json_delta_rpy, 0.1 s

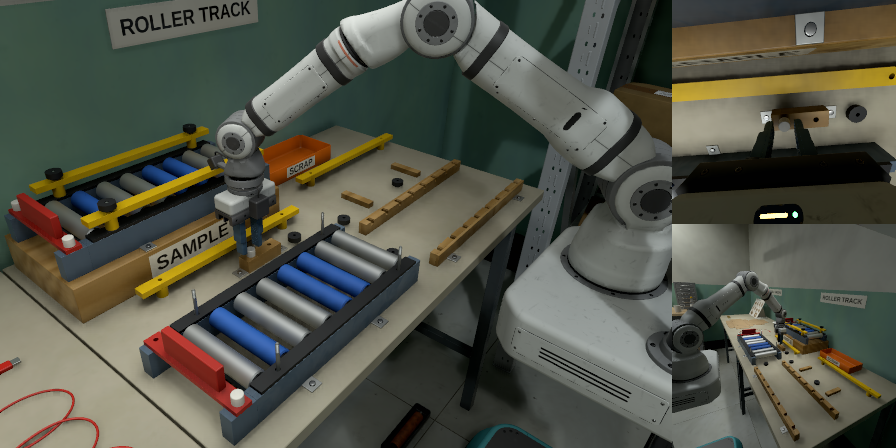R 622 318 55, 0 0 -100, 5 -100 0, 28. Base. Camera -51 850 622, 55 -65 -52, -75 -66 2

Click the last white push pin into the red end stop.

{"arm": {"position": {"x": -0.7, "y": 0.2, "z": -1.0}}}
